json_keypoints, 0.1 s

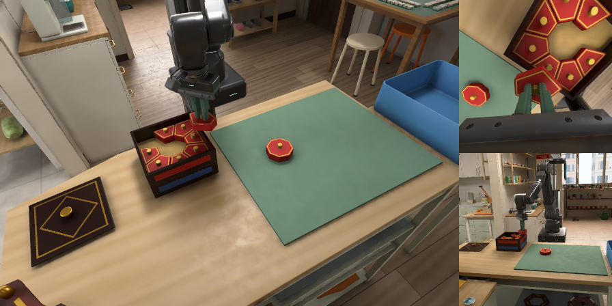R 464 -184 163, 0 0 -100, -77 -64 0, 13. Base. Camera 1037 -361 616, -64 28 -72, 45 89 -6
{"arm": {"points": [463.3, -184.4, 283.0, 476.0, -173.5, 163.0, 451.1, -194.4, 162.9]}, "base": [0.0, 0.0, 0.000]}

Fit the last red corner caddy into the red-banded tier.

{"arm": {"points": [444.5, -228.9, 283.4, 451.4, -221.6, 163.4, 436.8, -235.3, 163.4]}, "base": [0.0, 0.2, 0.000]}
